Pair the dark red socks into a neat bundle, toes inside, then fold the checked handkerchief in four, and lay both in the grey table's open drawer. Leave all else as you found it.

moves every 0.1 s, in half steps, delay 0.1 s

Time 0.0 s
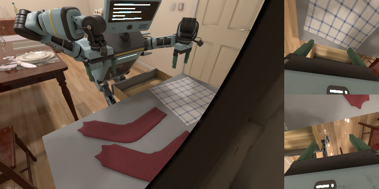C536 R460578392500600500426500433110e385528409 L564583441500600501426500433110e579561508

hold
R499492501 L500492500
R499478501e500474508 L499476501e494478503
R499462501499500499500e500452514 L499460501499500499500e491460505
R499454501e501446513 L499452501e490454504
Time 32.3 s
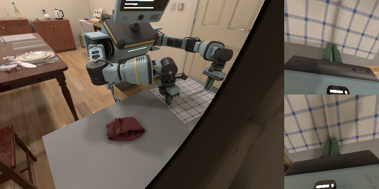C536 R542615388517598509549500413007e457571388 L609616426484598491451500587007e600570506

R500486500497500500500 L500486500497498500500
R500464500494500497500 L500462500494498497500
R500432497490502495495 L501430501490498493495
R500412497487502495500 L501412501489498491500
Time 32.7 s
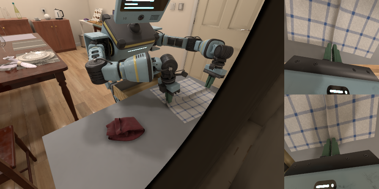C536 R542605388519598503548494412002e456567388 L609606426488598486450507586000e602567508

R507404490485500492500e504450504 L503406500486494491500e509454522
R515408483485496492500e510448507 L507408499485490490500
R525412474483492494500e518446513 L510412499486486488500
R535414464482490492500 L511414498486482488500
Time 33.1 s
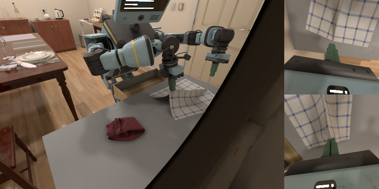C536 R546584383524597492551480416002e459556390 L610585426498597475444520580000e603557512

R540420457480486491500 L514420498485480487500
R540428457483486491500 L516428496488480487500
R534440466485488492500 L514440498489484488500
R525456474489492494500 L510456499492488491500
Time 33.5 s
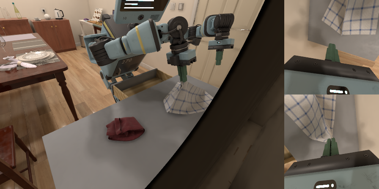C536 R553570375531594484557468424002e466548394 L613571425511593466436533570000e603550514

R512478486493496496500 L506478500
R504494496 L500494500499498499500
L499502499
hold
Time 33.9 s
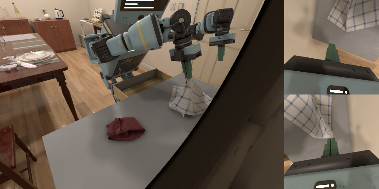C536 R554568374532593482557466425002e467547395 L614569425513593465435534568000e603549515

hold
hold
L500500500
hold
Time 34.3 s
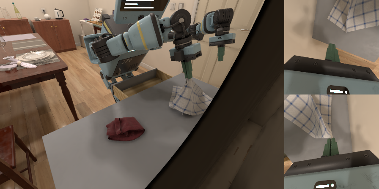C536 R554568374532593482557466425002e467547395 L614569425513593465435534568000e603549515

hold
hold
hold
hold
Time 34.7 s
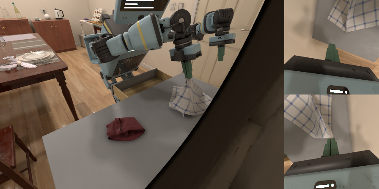C536 R554568374532593482557466425002e467547395 L614569425513593465435534568000e603549515

hold
hold
hold
hold
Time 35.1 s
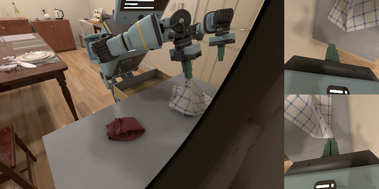C536 R554568374532593482557466425002e467547395 L614569425513593465435534568000e603549515

hold
hold
hold
hold
L492518497503498506514
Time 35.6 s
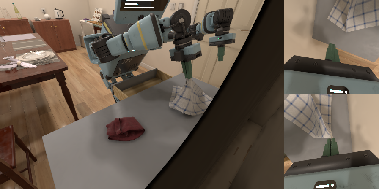C536 R554568374532593482557466425002e467547395 L614569425512593465435534568000e603549515

L483538491504498513513
L472560485504498521500
L465576481503496524509e502536487
L460584478503496527500
